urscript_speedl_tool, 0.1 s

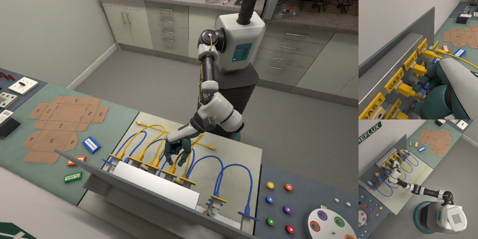R -31 516 188, -12 76 -64, -98 0 18, 4, tips 15 33 123, 16 62 125, 6 43 70, -10 40 62, -21 40 55. Base. Camera 1679, -3 82 57, 100 4 0

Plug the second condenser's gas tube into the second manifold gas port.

speedl(in_tool([0.011, -0.060, -0.123, 0.19, -0.04, -0.17]), a=5)
rq_move(212)
set_thumb([0.000, 0.000, 0.000])
set_index([0.000, 0.000, 0.000])
set_middle([0.001, -0.001, 0.013])
set_ring([0.001, 0.000, 0.012])
set_little([0.000, 0.000, 0.000])
set_base([0.000, 0.000, 0.00])
